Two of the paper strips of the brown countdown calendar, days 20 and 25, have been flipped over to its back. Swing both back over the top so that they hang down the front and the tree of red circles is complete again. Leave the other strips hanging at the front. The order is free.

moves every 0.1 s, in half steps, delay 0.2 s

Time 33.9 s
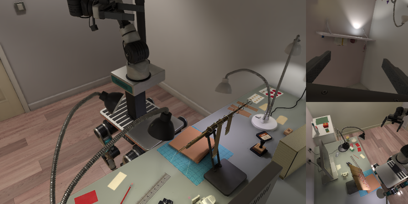C537 R484562494597507476524502597128e437558596

hold
R500502497
R501506492501502504500
R500516480500506510500
R498530464500510517500
R495544446501514527500
R488558428499520536500e527476472
R481572412499524546500e533472465
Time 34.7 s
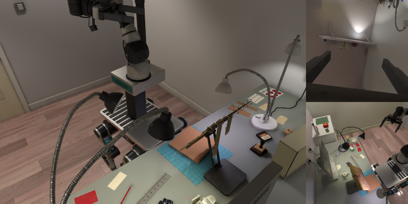C537 R484564490595512473527504596128e438557595

R468584399497526555500e540470457
R453594385496528564500e549466445
R437598374494530572500e556462438
R427604374492526579500e562462430
R445616394498516580500e575464423
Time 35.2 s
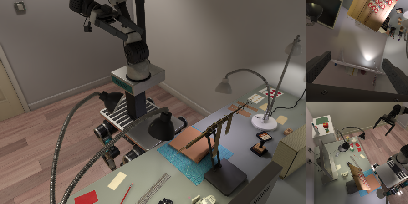C537 R479580472580542458539516591128e445552588

R471636419505502579500e584468416
R488660441514490575500e587472406
R492680456522480571500e581478391
R483698468527474565500e570486377
R477710480530468560500
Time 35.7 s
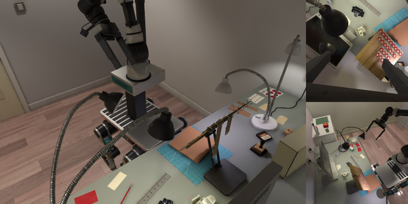C537 R471602454549573453532535588128e459545572

R470718493533462553500
R469724509537458545500e513520352
R468748514543454537500e496532332
R477738530542450526500e469544333
R490722553537446512500e444554347
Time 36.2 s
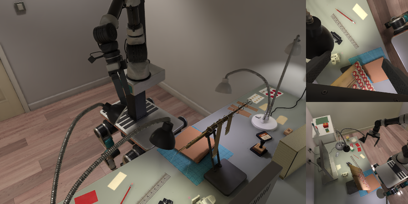C537 R466646451520596479495522597127e470544548

R504702558530444500500e424562367
R522684559524446489500e409570383
R539662558517446480500e394576400
R557638555508450471500e384580420
R573614550501452464500e377582440
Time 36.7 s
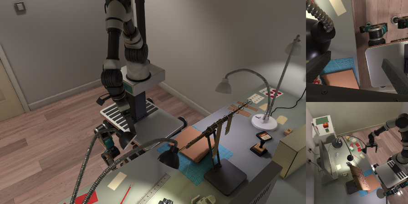C537 R465685460516598508461499592127e460554518

R586588540494456459500e373584458
R595562526487460457500e371586475
R596536510481466455500e374586490
R595514496475472454500e379584506
R589494485472478456500e388580517
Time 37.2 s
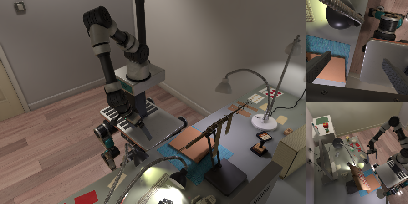C537 R481709470535592518432512573128e437571505

R582478476469482459500e397578526
R571464468467486463500e407572530
R559456462467490467500e417566533
R547454462468492471500e430558533
R536456465472494476500e443550531
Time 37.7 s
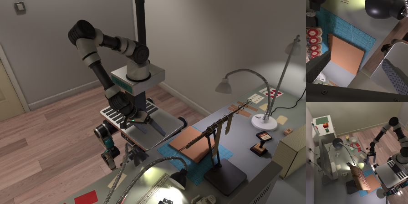C537 R496707467556582509430542558128e416586507

R527460469477496480500e453542528
R519466475484498485500e464532522
R512476483487500490500
hold
hold
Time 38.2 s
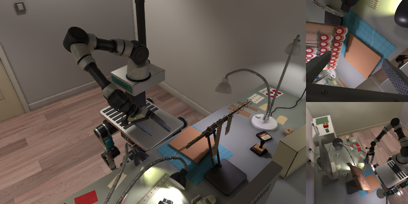C537 R504698460569572497436563545128e405595512

hold
hold
R505498484486506501460
R511494464472512503460
R514492452461518505460
R515490446456520505471
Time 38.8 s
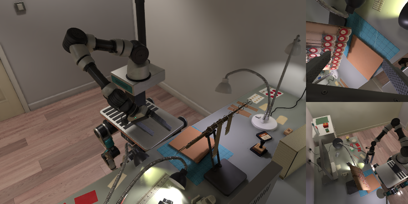C537 R505697459570571494438565543120e403597514

R515488446455522504500
R515486446454522505500
R514486449454522505500
R513486450454520505500
R511484452454520505500
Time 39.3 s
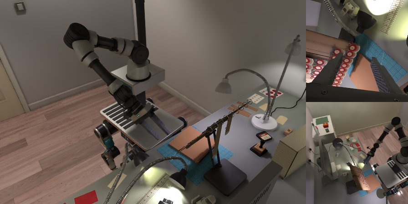C537 R507696450566568468440573533069e407591513

R508484451454522505500
R505482454454522505500
R503482455454522505500
R501482459454522505500
R501482459454522505500
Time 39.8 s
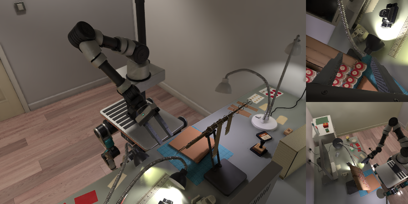C537 R510693439557553437442580515069e416588505

R499482463454522505500
R499482466454522505500
R497482467454522505500
R496480468454522505500
R495480471454522505500
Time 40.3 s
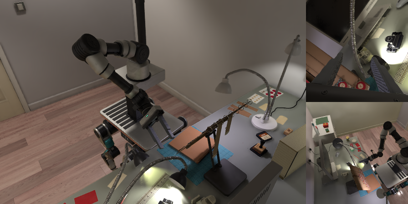C537 R510689431545532417440580498069e422599492

R494480472454524505500
R493480475454524505500
R493480478455522504500
R496486485467516503500
R497492492
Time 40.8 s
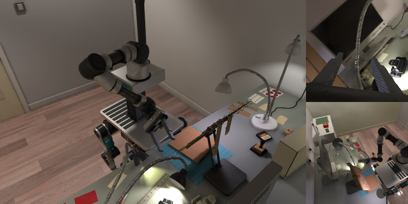C537 R510686426533508406436575484069e428618482

hold
hold
hold
Re492506503
Re470522513
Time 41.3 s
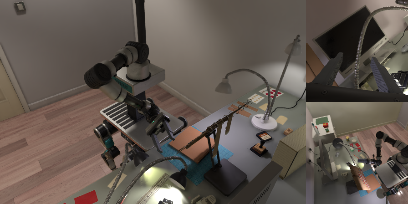C537 R509683423524491403434571477069e433626478

R500500500e445550527
Re429570539
Re425582547
Re425588554
Re437582553
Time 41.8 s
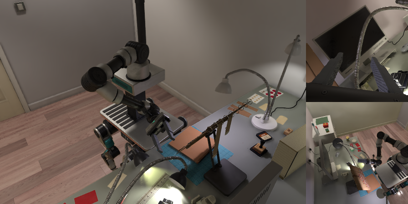C537 R509684423524492403433571477069e426632481

hold
hold
hold
hold
R505500484501500502500
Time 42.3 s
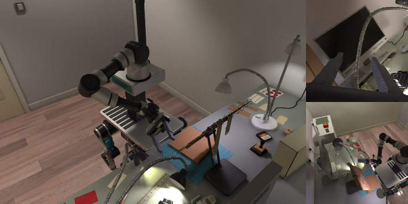C537 R509683423524491403434571477069e416645490

R512502466
R517504447504502502500e519500485
R521506439504502502500
R520508434505502504500
R522506433505502504500
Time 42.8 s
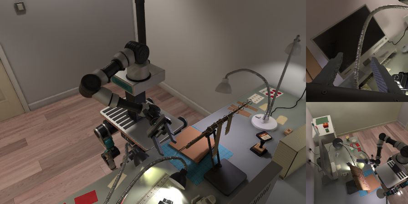C537 R511684418524492403433571478069e417645488

R524508432505502504500
R522506433505502504500
R522506436
R518504444502502503500
R514504462e519500488
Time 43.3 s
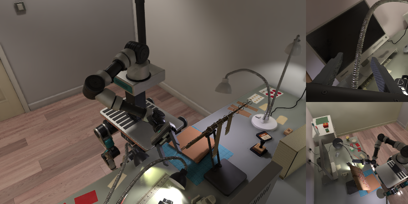C537 R515685406523496403431570481069e423644484

Re511504494
hold
hold
R499500498
hold
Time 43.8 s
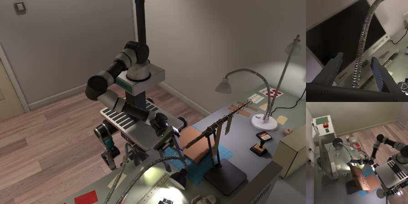C537 R518686399522497402430569482069e427644482

R499500498502500499460
R500500500502500499460
R500500500500500500460
R500500500500500500460
hold
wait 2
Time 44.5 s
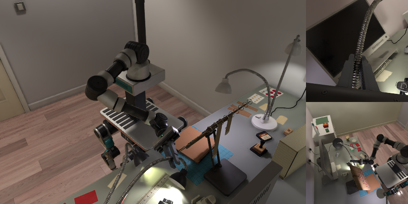C537 R517686398522497402430569483014e427644482

hold
R490490510500496503500
R476482518501492504500
R464474525502488503500
R459472529502486503500
R458470527502486503500e437450543
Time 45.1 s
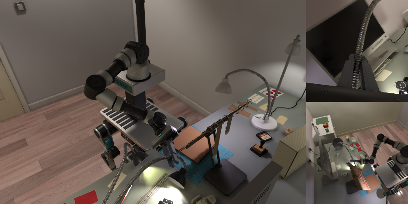C537 R516686399522498402431570483014e425643483

R456468528502484503500
R455470527502484503500
R455470527500484503500
R455472524501486502500
R454472522502486503500
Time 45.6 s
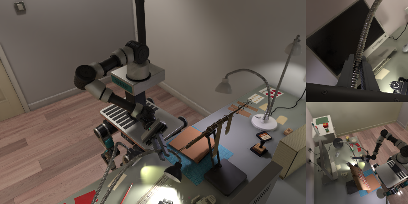C537 R506680405531502405434572480016e413634491

R452468519502486503500
R450466517502488503500
R451466515502488503500
R450466513501490502500
R450466510501490502500
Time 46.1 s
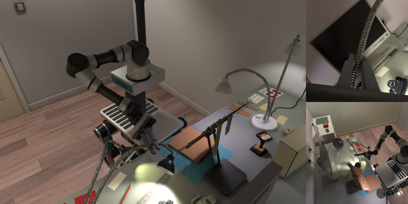C537 R497675409540505408437574477016e402624502

R455468507501492502500
R465476504501494504500
hold
hold
hold
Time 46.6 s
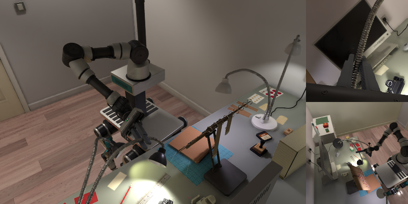C537 R488669410546508412440576475016e396615514

hold
R483486500497496502500
R465476504500492503500
R451466505501488502500e468492570
R444462505504486502500e468496577
R444458499507488502500e468506577
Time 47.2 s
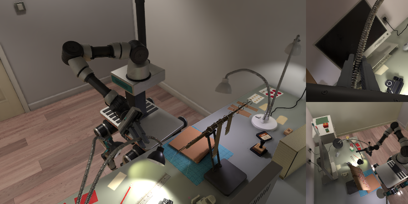C537 R486668411548508413441576475016e394614518

R445452494507488502500e472514572
R452448486507490502500e476522558
R458444481508492501500e481528545
R471440485510494503500
R481434492510496503500
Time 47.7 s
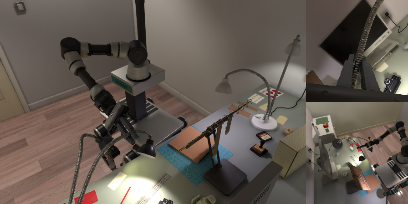C537 R476660410556514418444579475016e387615533

R495428504511496502500
R504424512511496502500
R507422512514496502500
R505422514514496502500
R506422511516494501500
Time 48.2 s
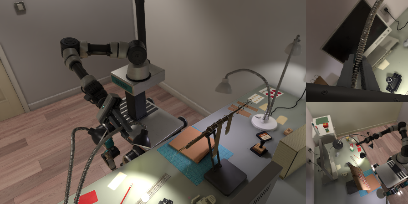C537 R472650408559521422446582481016e386615538

R506422511516494501500
R506424508516492501500
R506428508514492502500
R505446506508494501500e506492491
hold
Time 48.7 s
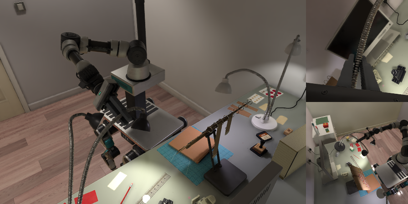C537 R473635410562532428447585492016e387608539

hold
hold
hold
hold
R514486489497504502500
R528478474500510503500
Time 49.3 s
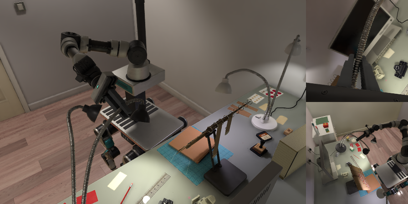C537 R473629410563536432448585497016e388607538

R543472457502514503500
R549468448504516502500
R549466443504518502500
R546464438504518499500
R546464435504518499500
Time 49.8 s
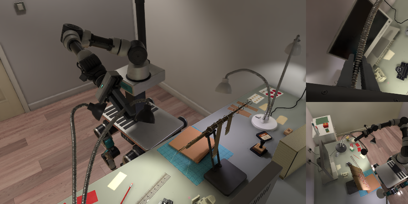C537 R478627405558539429448585504016e395594533

R542462433504520499500
R536462432504520499500
R531460429504520499500
R524458426504518499500
R518460424504518499500e575474446
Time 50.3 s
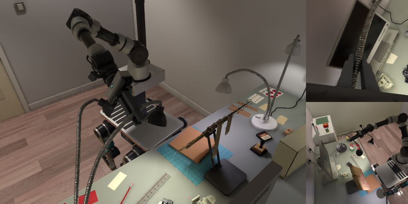C537 R486622393550543425450585516015e412576523

R511460422504516499500e563490444
R505460421504516499500
R497460420504516499500
R492460420504514499500
R486460422506512498500
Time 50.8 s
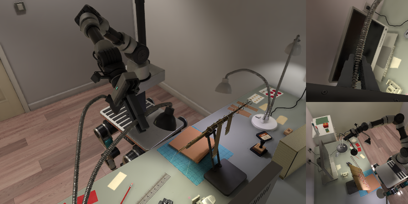C537 R490617376541548423456585530015e426572512

R482460423506510498500
R477458427506508498500
R477460430506504498500
R474464439504502499500
R477470450504500499500
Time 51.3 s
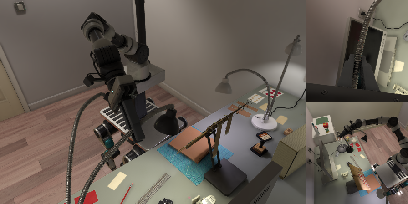C537 R488612362536553424462583540015e435577499

R480476457
R484480462500498500500
hold
R488492484
hold
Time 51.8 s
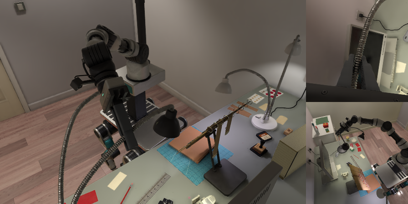C537 R484608351536558427466581547016e444587487

hold
hold
R483496510497490502500
R474496525497482502500
R463494538498474501500
R457492543498472501500
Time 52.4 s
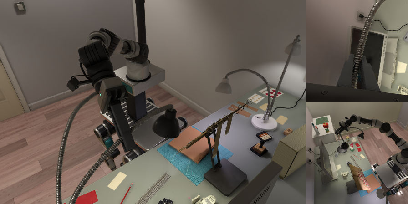C537 R483606349537558427467581548016e446589485

R456492541500472503500
R453490541500474503500
R453490538500474503500
R452488536498474501500
R451490537496476501500
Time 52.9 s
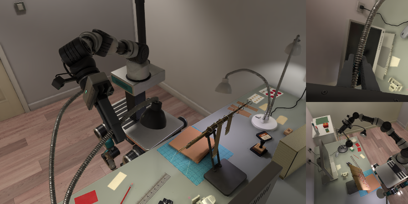C537 R475606357548559435460580544016e439590488

R455492537494480502500
R463496538490488500500e429502536
R478500537487498500500e407490563
R501504527486510501500e408474574
R521508511485518504500e438462567
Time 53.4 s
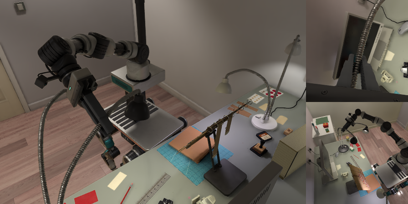C537 R468605364556559442455581538016e434593488

R533506487488522504500e482462539
R533502467491524504500e514468512
R525498453492524503500e534474492
R522500446492524503500e543480477
R516500445495520504500e549488473
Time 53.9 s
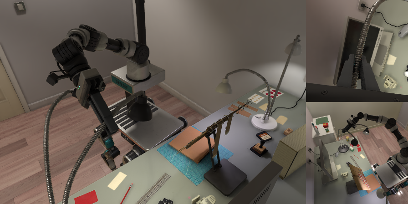C537 R470607366549556433459583539015e424587498

R516502445496516505500
R515502451499510508500
R514500459500506507500
R515500466500502507500
R514500472500500507500
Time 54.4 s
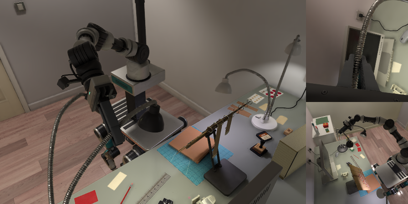C537 R475608356540556427464582544015e434585493

R510500480
hold
hold
hold
hold
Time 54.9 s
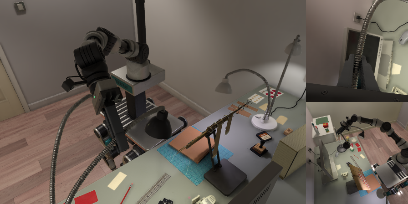C537 R478609351535559428464580548015e444588487

R498496501498500501500
hold
hold
hold
R500494503498500501500
hold
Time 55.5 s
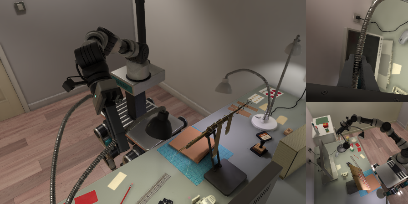C537 R478609350535560428464580549014e444588487

hold
hold
R500494503498500501500
hold
hold
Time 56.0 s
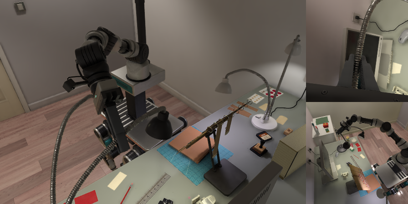C537 R479609351535560428465579550014e444587487

hold
hold
R498498501498498501512
hold
hold
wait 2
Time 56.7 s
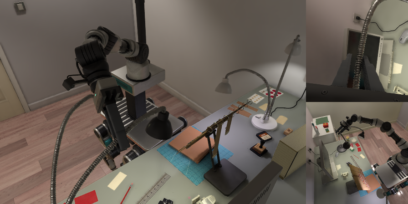C537 R478608351535560428466580549026e444587487

hold
hold
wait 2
R493492508497494502540
R486486515495492504540
R481476527495492504536
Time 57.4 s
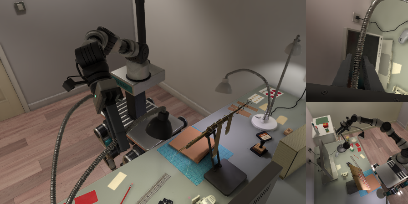C537 R478609351535560428465580549026e444587487

R477468535
R475462547
R472454559
R471444577503496500500
R476434594505488504500
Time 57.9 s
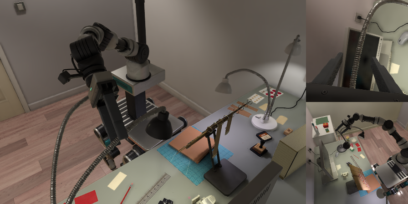C537 R475604356536559428462580546070e439583492

R488430610509476508500
R502430619510466513500e473470551
R519438624508456511500e475480539
R530446625509450508500e475488534
R539458624505446504500e473494531
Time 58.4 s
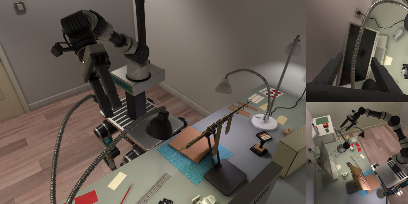C537 R471594371540562432457578545070e432574505

R550466623504446499500e467500530
R556476623501446494500e460506533
R563486626500446490500e451512535
R568500629500448483500e440520540
R575514632500452480500e431530545
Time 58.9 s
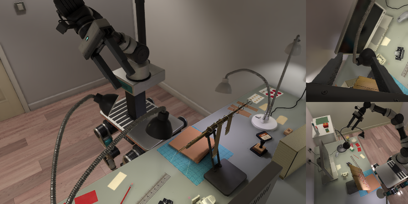C537 R478584398558566452440575529070e425572512

R578530629499458476500
R580544625499462476500
R577560615501470474500
R577574605501476474500
R573588593503484478500
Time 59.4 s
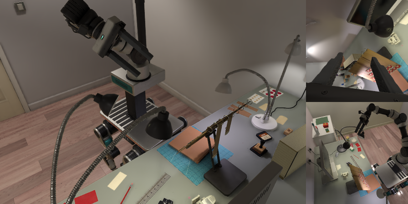C537 R491586420576558470443581511070e412577521

R568600584504490479500e441568528
R562612571505496484500e448564524
R556620560506500485500e455562519
R547626549508504491500e465550517
R540632543509506496500
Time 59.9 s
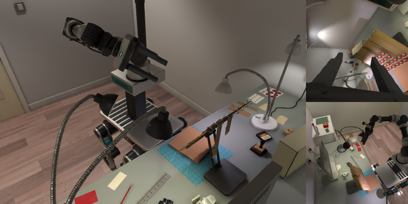C537 R507604441588545482456589506070e400589528

R531638534510508500500
R521644527510510503500
R511648522510510507500
R502650519513508510500
R492650516515508514500
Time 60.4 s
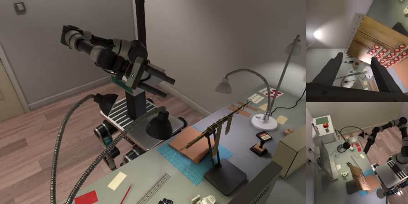C537 R514630449589542480460591513070e394597530

R485650514518506517500e507504477
R477650513517506520500e511502472
R470650513519504521500
R462650513520500523500
R455646514523500523500
